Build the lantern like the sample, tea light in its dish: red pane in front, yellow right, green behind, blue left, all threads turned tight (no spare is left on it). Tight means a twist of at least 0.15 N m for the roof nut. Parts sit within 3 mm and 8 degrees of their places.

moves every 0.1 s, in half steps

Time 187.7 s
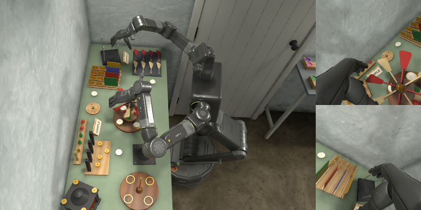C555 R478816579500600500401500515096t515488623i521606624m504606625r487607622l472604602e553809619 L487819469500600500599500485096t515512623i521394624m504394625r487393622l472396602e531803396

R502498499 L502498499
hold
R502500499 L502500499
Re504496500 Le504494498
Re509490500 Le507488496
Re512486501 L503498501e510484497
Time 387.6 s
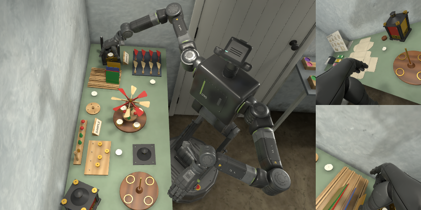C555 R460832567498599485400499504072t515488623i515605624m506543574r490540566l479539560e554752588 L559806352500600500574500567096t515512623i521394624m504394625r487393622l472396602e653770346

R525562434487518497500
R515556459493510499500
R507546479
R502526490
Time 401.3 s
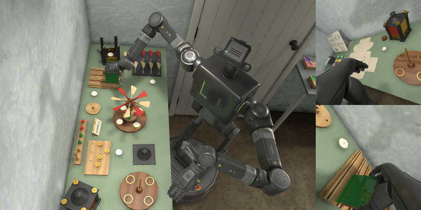C555 R464856555501592540400500503061t515495624i515595625m506544566r490541559l478540554e532764580 L559806352500600500574500567096t515512623i521394624m504394625r487393622l472396602e653770346

R500488496
R500488496
R500488496
R500488496
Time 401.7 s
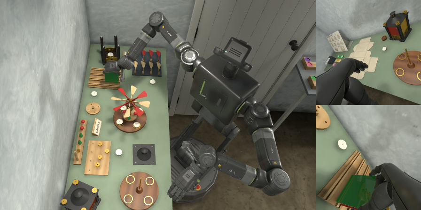C555 R463854554501592540400500503061t515495624i515595625m506544566r490541559l478540554e533764581 L559806352500600500574500567096t515512623i521394624m504394625r487393622l472396602e653770346

hold
hold
hold
R489496496
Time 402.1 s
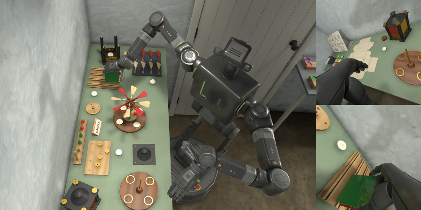C555 R463853554501592540400500503061t515495624i515595625m506544566r490541559l478540554e533764581 L559806352500600500574500567096t515512623i521394624m504394625r487393622l472396602e653770346

R479496495
R473496491
R474496493
R472494494
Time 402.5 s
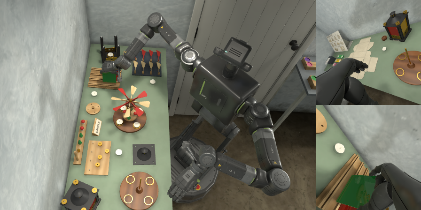C555 R458853553501592540400500503061t515495624i515595625m506544566r490541559l478540554e530765579 L559806352500600500574500567096t515512623i521394624m504394625r487393622l472396602e653770346

R473494491
R473494491
R474496488
R476496487504500500500
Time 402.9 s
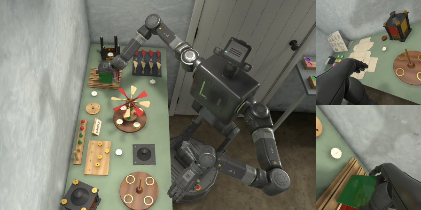C555 R453853552501592540400500503061t515495624i515595625m506544566r490541559l478540554e527766577 L559806352500600500574500567096t515512623i521394624m504394625r487393622l472396602e653770346

R478496487508500503500
R480496483513500503500
R479498481517500503500
R480498479518500504500
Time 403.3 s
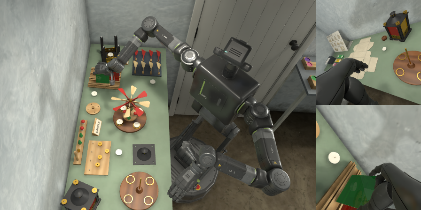C555 R448852549500588547400499503061t515495624i515595625m506544566r490541559l478540554e521768572 L559806352500600500574500567096t515512623i521394624m504394625r487393622l472396602e653770346

R479498477518500504500
R482498478518500504500
R485500479517500503500
R491502487513500503500
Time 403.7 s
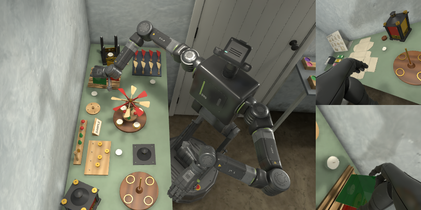C555 R444853545498582558400496502061t515495624i515595625m506544566r490541559l478540554e515771566 L559807352500600500574500567096t515512623i521394624m504394625r487393622l472396602e653770346

R496504491
hold
hold
hold
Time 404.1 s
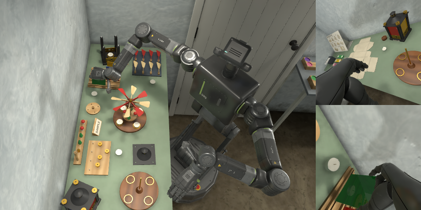C555 R443853544497580560400495502061t515495624i515595625m506544566r490541559l478540554e513772564 L559806352500600500574500567096t515512623i521394624m504394625r487393622l472396602e653770346

hold
hold
R504496500
hold
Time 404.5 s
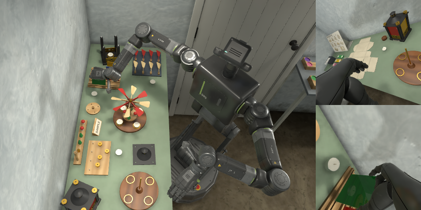C555 R443853544497580560400495502061t515495624i515595625m506544566r490541559l478540554e514772565 L559806352500600500574500567096t515512623i521394624m504394625r487393622l472396602e653770346

hold
hold
hold
R501498502
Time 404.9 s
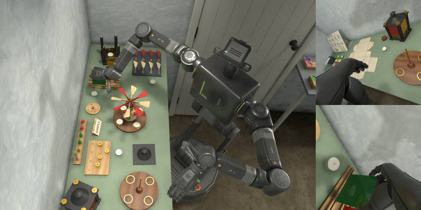C555 R443853544497580560400495502061t515495624i515595625m506544566r490541559l478540554e514772565 L559806352500600500574500567096t515512623i521394624m504394625r487393622l472396602e653770346

hold
hold
hold
hold
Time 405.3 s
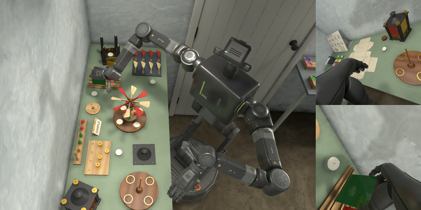C555 R443853545497580560400495502061t515495624i515595625m506544566r490541559l478540554e514772565 L559806352500600500574500567096t515512623i521394624m504394625r487393622l472396602e653770346

R502498499
R502500499
R502502499
R502504499
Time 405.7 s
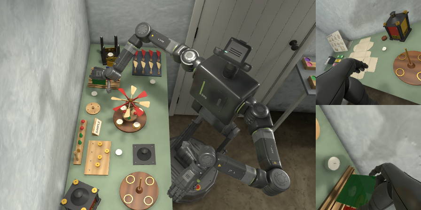C555 R443854545498580560400495502061t515495624i515595625m506544566r490541559l478540554e514772565 L559806352500600500574500567096t515512623i521394624m504394625r487393622l472396602e653770346

R502504499
R504504498
R502496499
hold
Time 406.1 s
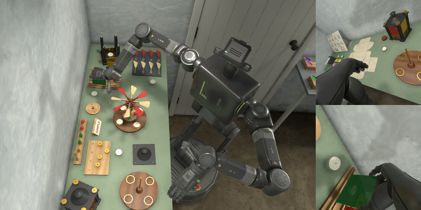C555 R443854545498580560400495502060t513495624i515596625m506544566r490541559l478540554e513772564 L559807352500600500574500567096t515512623i521394624m504394625r487393622l472396602e653770346

R502494499
hold
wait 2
R502494499
R502490499
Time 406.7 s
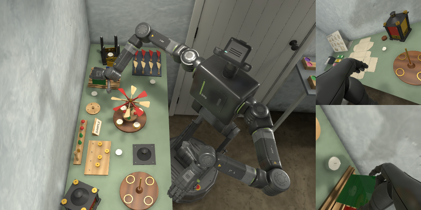C555 R443854545498580560400495502060t514495624i515596625m506544566r490541559l478540554e514772565 L559806352500600500574500567096t515512623i521394624m504394625r487393622l472396602e653770346

hold
R503494501
hold
hold
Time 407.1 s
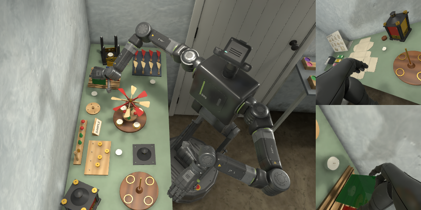C555 R443853545497580560400495502060t515495624i515596625m506544566r490541559l478540554e514772565 L559806352500600500574500567096t515512623i521394624m504394625r487393622l472396602e653770346

hold
R502498499
R502500499
R502502499
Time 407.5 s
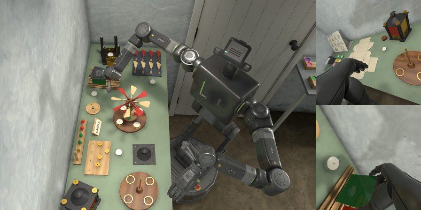C555 R443854545497580560400495502060t515495624i515596625m506544566r490541559l478540554e514772565 L559806352500600500574500567096t515512623i521394624m504394625r487393622l472396602e653770346

R502504499
R502504499
R502502499
R502502499
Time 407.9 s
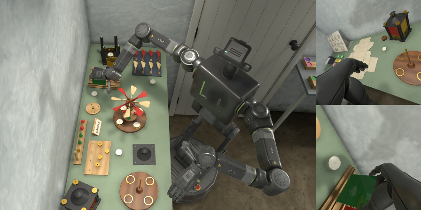C555 R443855545498580560400495502060t515495624i515596625m506544566r490541559l478540554e514772564 L559806352500600500574500567096t515512623i521394624m504394625r487393622l472396602e653770346

R502502499
hold
hold
hold
R501500497501502497500
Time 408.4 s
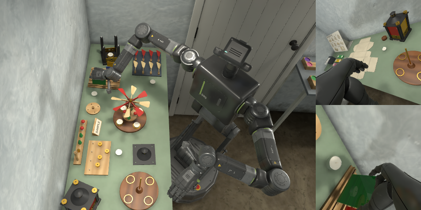C555 R443856545497580560400495502060t515495624i515596625m506544566r490541559l478540554e513772564 L559806352500600500574500567096t515512623i521394624m504394625r487393622l472396602e653770346

R499502498500502496500
R497502499500500496500
R497502499500500496500t501504501i500495501
R499500498500500496500t500501500i500498500
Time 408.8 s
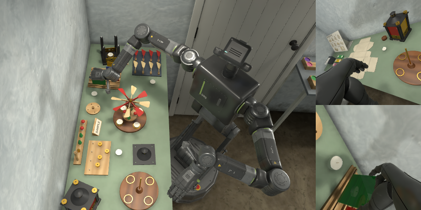C555 R443857545500580560400499503061t515495624i515596625m506544566r490541559l478540554e512773563 L559806352500600500574500567096t515512623i521394624m504394625r487393622l472396602e653770346

Rt500499500i500501500
Ri500502500
Rt500498500i500502500
Rt500498500i500502500
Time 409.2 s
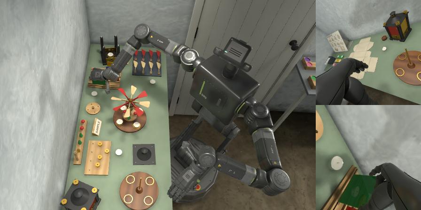C555 R442857545502580560400500503064t515493624i515598625m506544566r490541559l478540554e512773563 L559806352500600500574500567096t515512623i521394624m504394625r487393622l472396602e653770346

Rt500495499i500506499m500500501r500500501l500500501
Ri500508499m500499504r500499503l500500502
Rm500500505r500498503l500500503
Rm500500505r500498503l500500503
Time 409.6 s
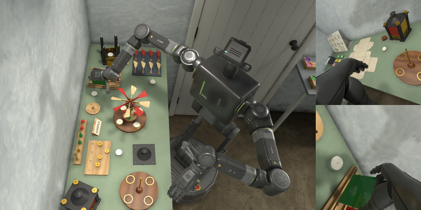C555 R442857545502580560400500503072t515488623i515606623m506544570r490540562l478540555e512773563 L559806352500600500574500567096t515512623i521394624m504394625r487393622l472396602e653770346

Rm500500504r500499503
Rl500500502
hold
Rm500500501r500501502l501499502
Ri500499500
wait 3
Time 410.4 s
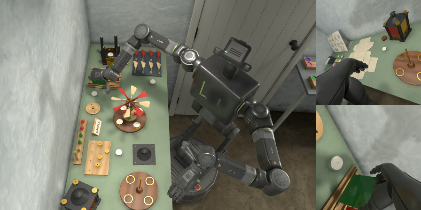C555 R442857545502580560400500503072t515488623i515605623m506544574r490540566l479539559e512773563 L559806352500600500574500567096t515512623i521394624m504394625r487393622l472396602e653770346

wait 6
R502496499
R502486499493500499500
R499476498486500498500
R499466498481500498500
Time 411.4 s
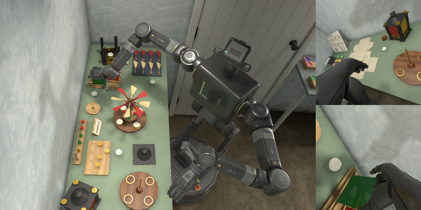C555 R442855545502583556400501503072t515488623i515605623m506544574r490540566l479539559e514772565 L559807352500600500574500567096t515512623i521394624m504394625r487393622l472396602e653770346

R501462497479500497500
R501460497476500496500
R501460497476500496500
R504468498480492496500
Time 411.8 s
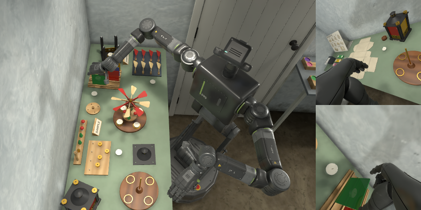C555 R442848544504590542400503503072t515488623i515605623m506544574r490540566l479539559e519769570 L559806352500600500574500567096t515512623i521394624m504394625r487393622l472396602e653770346

R504478498484482495500
R504486500490472494500
R505490502492466493500
R506492499492464493500
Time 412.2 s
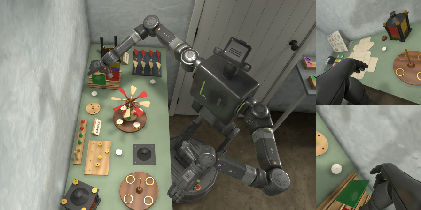C555 R443845544501594534402508481072t515488623i515605623m506544574r490540566l479539559e524766574 L559806352500600500574500567096t515512623i521394624m504394625r487393622l472396602e653770346

R505492502492462493500
R504492500492462493500
R505492502492462493500
R506492499492462493500
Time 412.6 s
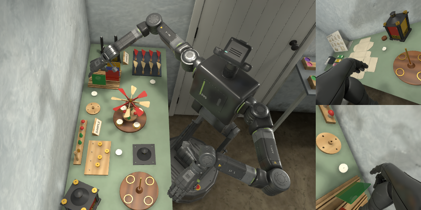C555 R443844544498596529411511456072t515488623i515605623m506544574r490540566l479539559e527765577 L559806352500600500574500567096t515512623i521394624m504394625r487393622l472396602e653770346

R507492501492460493500
R506492499492460493500
R505492502492460493500e507506505
R505492502492462493500e504510503
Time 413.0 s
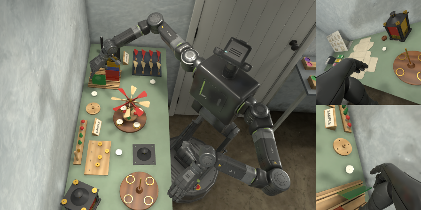C555 R444843544495597522426512433072t515488623i515605623m506544574r490540566l479539559e529764578 L559806352500600500574500567096t515512623i521394624m504394625r487393622l472396602e653770346

R506492499492460493500e500512500
R506494499492460493500
R506494499492460493500
R507492501492462493500
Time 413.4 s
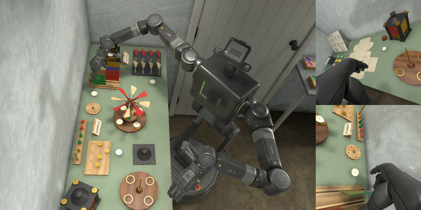C555 R445842544495599515448511415072t515488623i515605623m506544574r490540566l479539559e528767578 L559806352500600500574500567096t515512623i521394624m504394625r487393622l472396602e653770346

R506492499494462492500
R504492500492462493500
R504492500492460493500
R504494500493462495500
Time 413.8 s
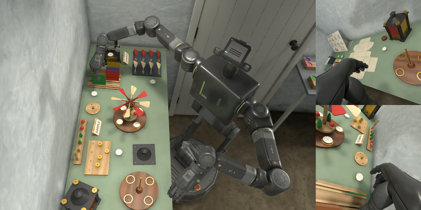C555 R446841544497599510469508405072t515488623i515605623m506544574r490540566l479539559e524768575 L559806352500600500574500567096t515512623i521394624m504394625r487393622l472396602e653770346

R504494500495462494500
R504494500495468494500
R504494500495472494500
R504496498496480496500
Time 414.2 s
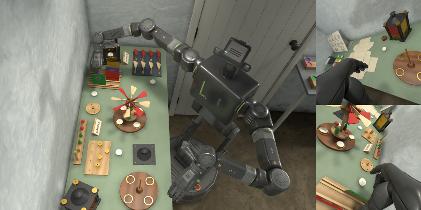C555 R447840544499600504495504400072t515488623i515605623m506544574r490540566l479539559e518769570 L559806352500600500574500567096t515512623i521394624m504394625r487393622l472396602e653770346

R504496498499488498500
R502496499500494500500
R502496499500498500500
hold
hold
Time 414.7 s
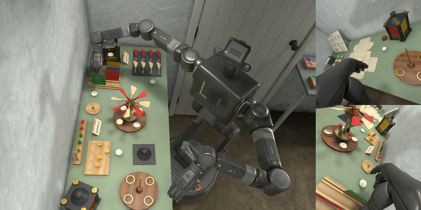C555 R447840544500600504498504400072t515488623i515605623m506544574r490540566l479539559e517769568 L559806352500600500574500567096t515512623i521394624m504394625r487393622l472396602e653770346

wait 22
Ri501500500m500500502
Ri503501501m499501517r500499509l500499502
Ri504501501m498520540r498507535l501497519
Ri505500501m498545547r496537553l498516543
Rm499555533r495559545l493552544
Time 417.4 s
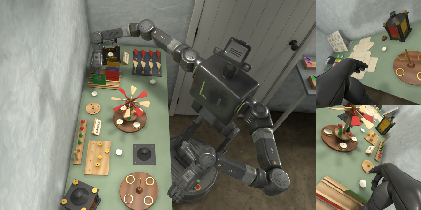C555 R447840544500600504498504400081t515488623i519606624m504560614r489546601l480537581e517769568 L559806352500600500574500567096t515512623i521394624m504394625r487393622l472396602e653770346

Rm500543512r498554521l490564524
Rm500524500r501534502l495545502
Rr502516498l499521493
R502498499t500501500i500498500m500500499r501501499l501500500
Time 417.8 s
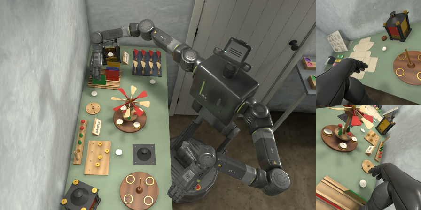C555 R447840544500600504498504400096t515488623i521605624m504605625r487604622l472598606e517769568 L559806352500600500574500567096t515512623i521394624m504394625r487393622l472396602e653770346

R502506504497500499500t500507501i500493501m500491500r500491499l501492503
R501516511496502500500t500512501i500488501m500488500r500489500
R498520514496504500500t500515501i500486500m500488500r500489500l500491503
R498518514496504502500t500513500i500488500m500488500r500488500l500491501
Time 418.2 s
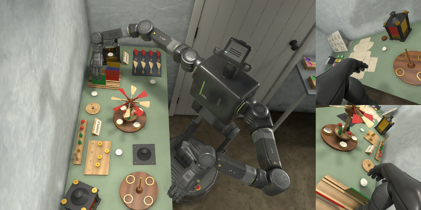C555 R446843546500600501497501400079t515499624i521593625m504594625r487593622l473590609e515770567 L559806352500600500574500567096t515512623i521394624m504394625r487393622l472396602e653770346

R499510507t500513500i500488500m500488500r500488500l500487501
R501504502498500501500t500513500i500487500m500488500r500488500l500488500
Rt500512500i500488500m500488500r500488500l500489500
Rt500511500i500488500m500488500r500488500l500490500
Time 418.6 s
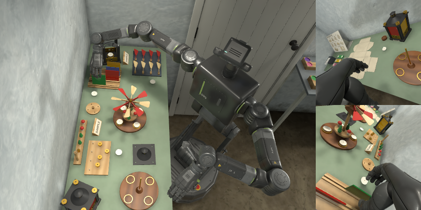C555 R446845547500600500496500400048t515515624i521577625m504579625r487578622l472575609e515771566 L559806352500600500574500567096t515512623i521394624m504394625r487393622l472396602e653770346

Rt500510500i500488500m500488500r500488500l500496500
Rt500509500i500493500m500490500r500495500l500495500
Rt500508500i500495500m500495500r500495500
Rt500503500i500497500m500497500r500497500
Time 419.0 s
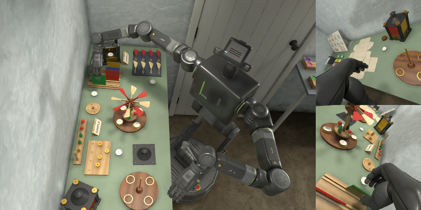C555 R446845547500600500496500400026t515526624i521567625m504566625r487568622l472568610e515771566 L559806352500600500574500567096t515512623i521394624m504394625r487393622l472396602e653770346

Ri500499500m500499500
Rt500504499i500497499m500498499
Rt500502500i500499500m500499500
Rt500504499i500498500m500499500
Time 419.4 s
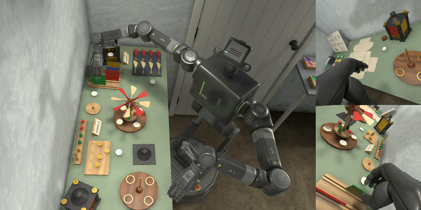C555 R446845547500600500496500400020t515529624i521564625m504564625r487565622l472567610e515771566 L559806352500600500574500567096t515512623i521394624m504394625r487393622l472396602e653770346

Rt500504499i500498500m500499500
Rt500499500i500501500m500500501
Rt500498501i500501500m500501500
R504506498m500501500
R504518498502500499500
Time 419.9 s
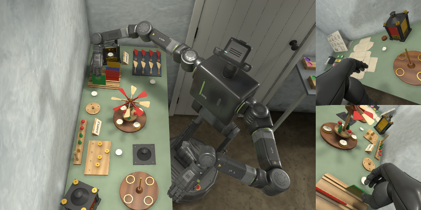C555 R446845547500600500496500400020t515529624i521564625m504565625r487565622l472567610e515771566 L559806352500600500574500567096t515512623i521394624m504394625r487393622l472396602e653770346

R504526498
R502526499t500502500m500499500r500498500l500498500
R501524497t500506500i500496500m500495500r500495500l500494500
R502522499r500495500
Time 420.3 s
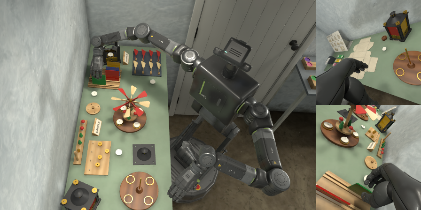C555 R446852546500600500496500400015t515532625i521562625m504562625r487562622l472563610e513772564 L559806352500600500574500567096t515512623i521394624m504394625r487393622l472396602e653770346

R502516499t500505500i500495500m500495500r500494500l500494500
Rt500505500i500495500m500495500r500494500l500494500
Rt500505500i500495500m500495500r500494500l500494500
Rt500505500i500495500m500495500r500494500l501494500
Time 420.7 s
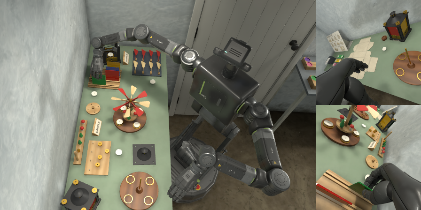C555 R446854547500600501496501400003t515538625i521556625m504556625r487555622l472556610e512773563 L559806352500600500574500567096t515512623i521394624m504394625r487393622l472396602e653770346

Rt500505500i500495500m500495500r500495500
Rt500500499i500495500m500495500r500499499
Rt500507498i500498499m500499499r500498499l500498500
Rt501513495i500497498m500499498r501497499
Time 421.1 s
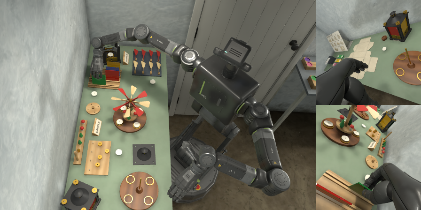C555 R446853547500600500497500400000t515538625i521553626m504554626r487553622l473553610e512773563 L559807352500600500574500567096t515512623i521394624m504394625r487393622l472396602e653770346

Rt502518494i499495497m500499498r501498499
R502494499t502516494m500497498r501497499
R504484498l500498499
R504472498i500493497
